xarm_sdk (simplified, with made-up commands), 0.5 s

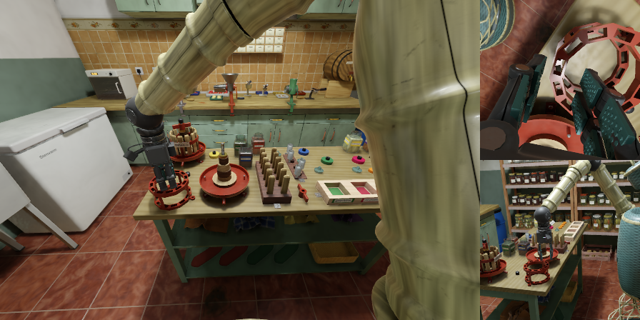R 593 164 134, 0 -1 -100, 97 23 0, 42. Base. Head -9 33. Camera 138 -13 488, 83 -13 -54, -16 -99 0
arm.set_servo_cartesian([592.6, 164.4, 133.7, -179.8, 0.5, 103.2])
arm.set_gripper_position(317)
base.move(0.0, 0.0, 0.0)
head.move(-9.0, 33.0)

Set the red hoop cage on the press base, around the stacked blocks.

arm.set_servo_cartesian([590.7, 170.5, 131.0, -180.0, 0.0, 102.6])
